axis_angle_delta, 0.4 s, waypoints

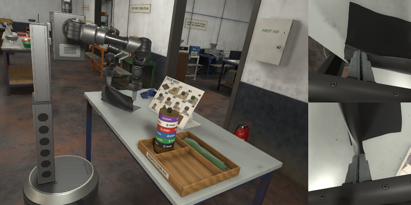R 496 -147 114, 1 1 -100, 84 54 1, 2. L 372 108 159, 1 0 -100, 55 -83 1, 2. Base. Camera -119 -1567 654, 46 82 -34, 89 -45 12

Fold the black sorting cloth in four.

right position: -3.1 -1.9 -0.1; rotation: -0.18 0.11 0.98 1.7; gripper: 0.0
left position: -4.6 -2.7 -0.2; rotation: -0.09 0.28 0.96 1.0; gripper: 0.0
base: 0.0 0.0 0.0
